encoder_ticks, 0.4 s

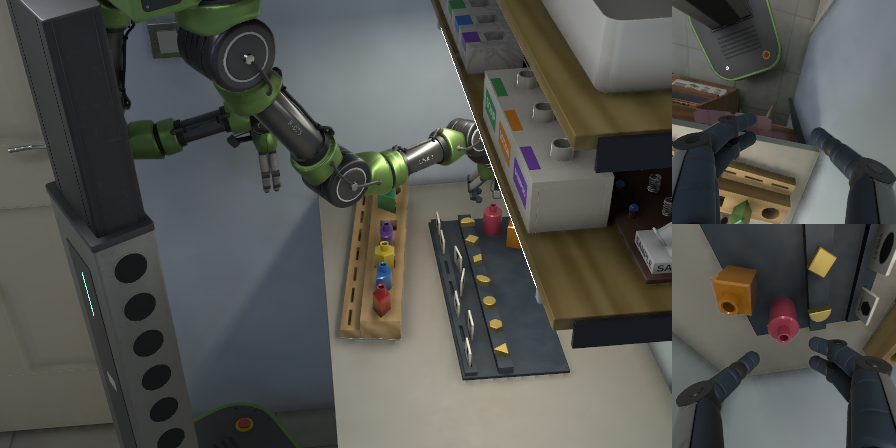R joints -4 25 62 -16 -44 -123, 726 -156 916, 24 32 -91, -80 60 0, 54, tips 0 -36 145, 12 35 146, -12 35 147. L joints -23 -21 122 -41 -99 -96, 335 191 939, 0 1 -100, 38 93 1, 60, tips 0 39 145, 12 -38 146, -12 -38 146. Torso joints 756. Base. Camera -474 -1446 2108, 42 69 -59, 84 -55 -5
2005,2335,2754,1872,1553,644,54,0,-36,145,12,35,146,-12,35,147,1784,1812,3434,1582,920,951,60,0,39,145,12,-38,146,-12,-38,146,756,0,0,2048

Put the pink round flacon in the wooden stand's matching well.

2006,2338,2732,1864,1573,653,54,0,-36,145,12,35,146,-12,35,147,1784,1812,3433,1582,920,951,60,0,40,145,12,-38,146,-12,-38,146,756,0,0,2048
